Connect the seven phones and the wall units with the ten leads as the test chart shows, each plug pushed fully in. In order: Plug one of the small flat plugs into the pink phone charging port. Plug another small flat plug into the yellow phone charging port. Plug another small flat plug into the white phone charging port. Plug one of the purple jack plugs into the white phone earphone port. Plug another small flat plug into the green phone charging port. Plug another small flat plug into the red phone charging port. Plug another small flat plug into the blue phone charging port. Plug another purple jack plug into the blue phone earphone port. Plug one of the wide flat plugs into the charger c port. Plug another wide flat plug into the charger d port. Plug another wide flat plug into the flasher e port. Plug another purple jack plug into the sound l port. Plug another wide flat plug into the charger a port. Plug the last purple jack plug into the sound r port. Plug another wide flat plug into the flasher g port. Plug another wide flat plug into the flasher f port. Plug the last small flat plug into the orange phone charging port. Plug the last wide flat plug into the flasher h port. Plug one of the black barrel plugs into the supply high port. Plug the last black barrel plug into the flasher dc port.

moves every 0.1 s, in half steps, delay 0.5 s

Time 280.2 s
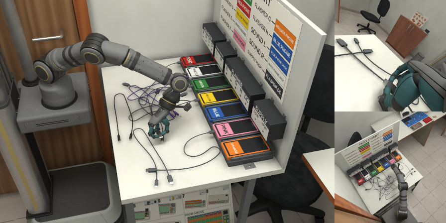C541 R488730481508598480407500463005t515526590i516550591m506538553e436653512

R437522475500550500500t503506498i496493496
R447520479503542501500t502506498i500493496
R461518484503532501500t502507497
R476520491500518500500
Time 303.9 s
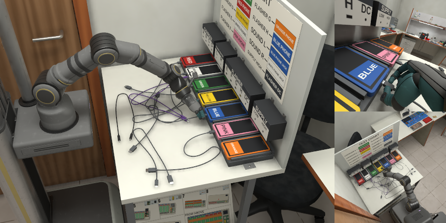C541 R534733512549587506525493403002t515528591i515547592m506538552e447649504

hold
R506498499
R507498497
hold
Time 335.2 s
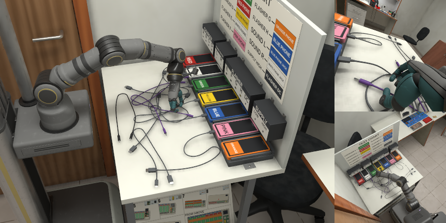C541 R510731523526596487454500411010t514524591i515555592m505536563e450655512

hold
hold
hold
hold
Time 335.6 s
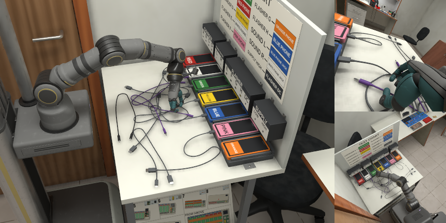C541 R510731523526596487454500411010t514524591i515555592m505536563e450655512

hold
hold
hold
hold
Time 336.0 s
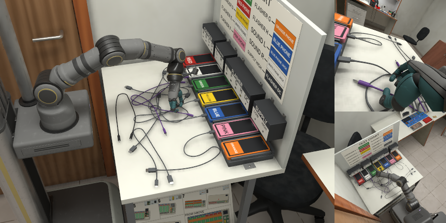C541 R510731523526596487454500411010t514524591i515555592m505536563e450655512

hold
hold
hold
hold
hold
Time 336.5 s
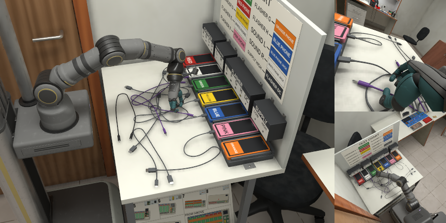C541 R510731523526596487454500411010t514524591i515555592m505536563e450655512

hold
R520502496502492504500t500501500i500499500
R542506491504484509500t500502499i500498499m500500499
R555514487506480513500t500501500i500499500m499500500
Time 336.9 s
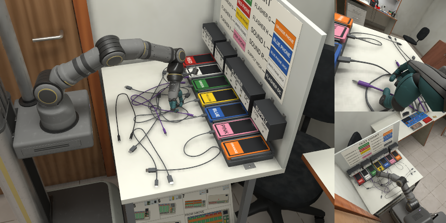C541 R510731523526596487454500411010t514524591i515555592m505536563e450655512

R556520484506478513500m499500500
R543522488504482509500m500500501
R527522493502488506500
R512520497
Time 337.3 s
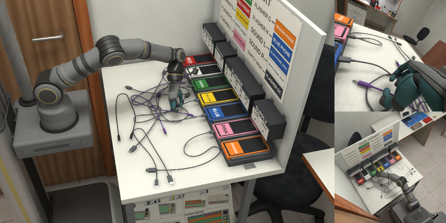C541 R511732523526596487455500411010t514524591i515555592m505536563e450655512

R506516498
R502512499
R502508499
R500506500
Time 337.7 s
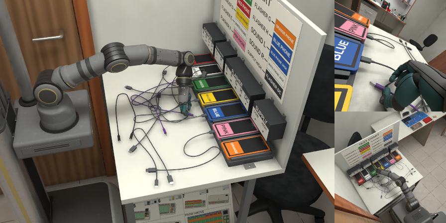C541 R520735521519598493466500406008t514525590i515554592m505536562e454663512

hold
hold
hold
hold
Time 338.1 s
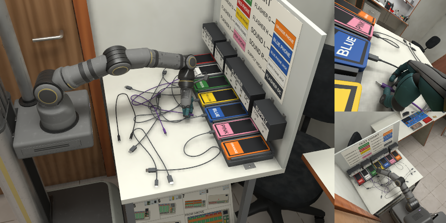C541 R521738521518598494468500405008t514525591i515554592m505536563e455666513

hold
hold
Rt500504500i500495500
hold
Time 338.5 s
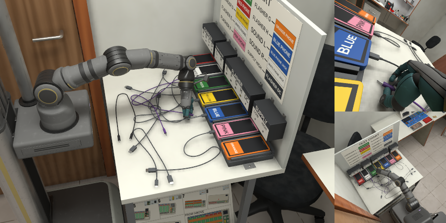C541 R521739521519598494468500405008t514525591i515554592m505536563e455666513

Ri500495500
Rt500502500i501495500
Ri501495500
Rt500502500
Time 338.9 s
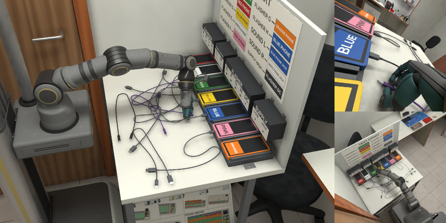C541 R521739521519598494468500405008t514525591i515554592m505536563e455666513

Rt500500499i500498499m500500499
Rt501503498i501496497m500500498
Rt501506497i501494496m500500497
Rt501506497m500500497
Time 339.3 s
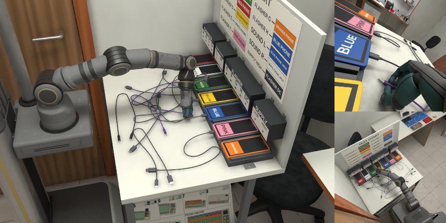C541 R521739521519598494468500405001t515529591i515549592m505536563e455666513

Rt501507497i501493497m500500497
Rm500500497
R499498498
R499492498m500500497
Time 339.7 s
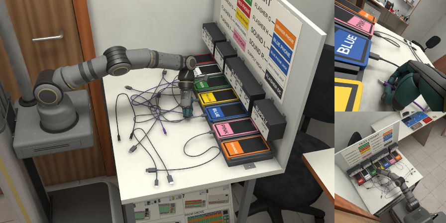C541 R521739521519598494468500405000t515529590i516546592m505536562e455666513

R500486500
R500480500
R500480500m500500498
hold
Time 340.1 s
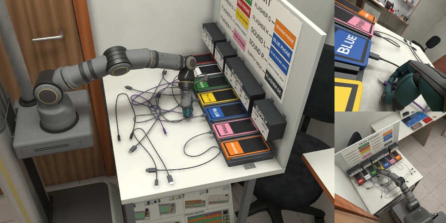C541 R521739521519598494468500405000t515530590i516545592m505537558e455666513

hold
Rm500501499
hold
hold
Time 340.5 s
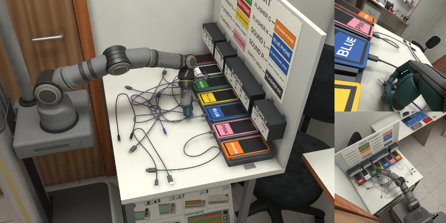C541 R521736521519598494468500405000t515530590i516545592m505537555e454664512

hold
hold
R500480500
R501462497
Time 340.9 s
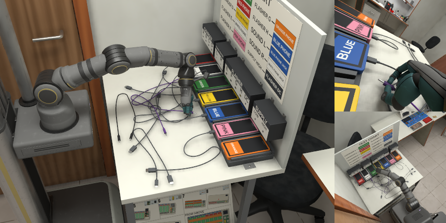C541 R521735521519598494468500405000t515530590i516545592m505537554e454664512

R502442490506496499500
R503436481515490500500
R505450472525482498500
R507470465532478497500
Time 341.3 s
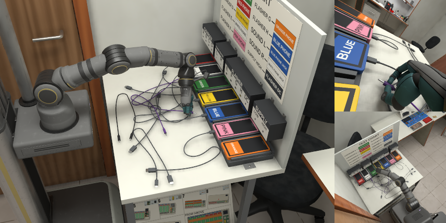C541 R521735521519598494468500405000t515530590i516545592m505538553e454664512

R507490460536476498500
R507500460539474499500
R509504459538474497500
R509504459538474497500
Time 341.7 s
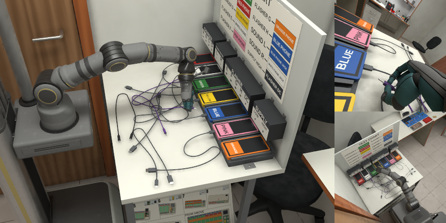C541 R522727520519598498471503404000t515530590i516545592m505538553e452659510

R509504461538474497500
R514508461538474497500
R522518465536474498500
R530532470532478497500
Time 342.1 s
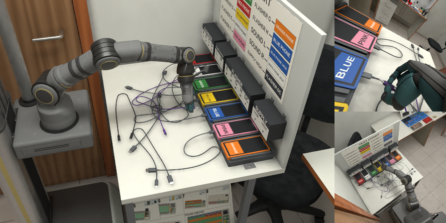C541 R523724514519595523486526404000t515530590i516545592m505538553e447649495

R531538482521486498500
R527536493
R517524499504498498500
R509512501
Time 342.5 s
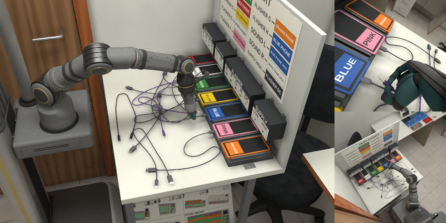C541 R525725508515587546502547412000t515530590i516545592m505538553e444649483

hold
hold
R500500500
hold
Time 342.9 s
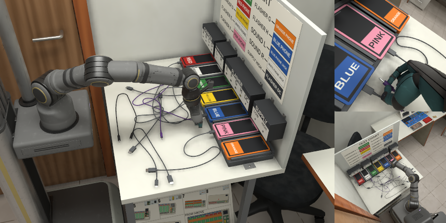C541 R529731505512581557509557418000t515530590i516545592m505538553e446655480

hold
R504498500500494504500
R507498501499486509500
R512498503500482511500
